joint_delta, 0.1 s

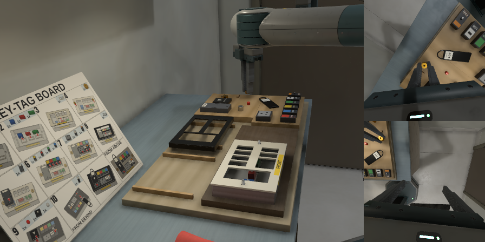R joints 100 62 -80 123 -76 103 -117, 477 -331 216, 0 0 -100, 0 -100 0, 128. L joints 89 1 -92 74 -90 88 125, 633 -99 68, 0 0 -100, -79 61 0, 18. Torso joints 631. Base. Camera 210 1177 469, 46 -81 -36, -88 -46 -7

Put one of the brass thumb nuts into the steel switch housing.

R500499500500500500501500 L528554516579523524571482 B500500500
